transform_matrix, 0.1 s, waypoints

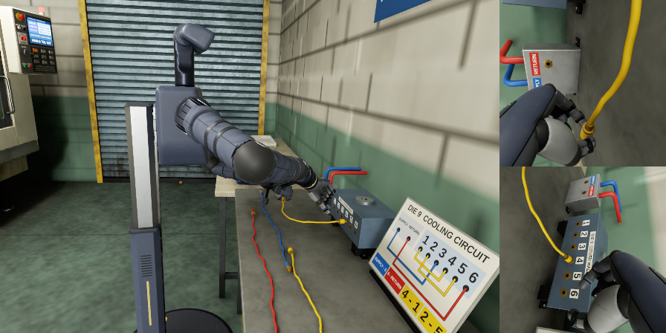R 520 -281 1039, 52 -29 -80, 53 85 3, 19, tips 15 23 124, 15 71 126, 6 44 75, -10 41 66, -21 39 60. L 532 158 901, 26 67 -70, -94 35 -1, 5, tips 15 -32 124, 16 -59 125, 7 -44 64, -10 -41 57, -21 -40 52. Base. Camera -15 -1165 1459, 26 93 -27, 97 -26 3
right matrix: -0.671 0.529 0.520 0.520 0.442 0.848 -0.292 -0.281 -0.595 0.033 -0.803 1.039; gripper: 0.019; thumb: 0.015 0.023 0.124; index: 0.015 0.071 0.126; middle: 0.006 0.044 0.075; ring: -0.010 0.041 0.066; little: -0.021 0.039 0.060
left matrix: -0.236 -0.937 0.256 0.532 -0.656 0.348 0.670 0.158 -0.717 -0.009 -0.697 0.901; gripper: 0.005; thumb: 0.015 -0.032 0.124; index: 0.016 -0.059 0.125; middle: 0.007 -0.044 0.064; ring: -0.010 -0.041 0.057; little: -0.021 -0.040 0.052
base: 0.000 0.000 0.000

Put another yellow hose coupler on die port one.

right matrix: -0.616 0.733 0.289 0.496 0.696 0.678 -0.237 -0.275 -0.370 0.055 -0.927 1.034; index: 0.015 0.071 0.125; middle: 0.006 0.044 0.073; ring: -0.010 0.041 0.065; little: -0.021 0.039 0.059
left matrix: -0.459 -0.756 0.468 0.547 -0.534 0.655 0.534 0.128 -0.710 -0.005 -0.704 0.962; gripper: 0.000; thumb: 0.017 -0.044 0.120; index: 0.018 -0.047 0.121; middle: 0.007 -0.045 0.063; ring: -0.010 -0.042 0.056; little: -0.021 -0.041 0.051
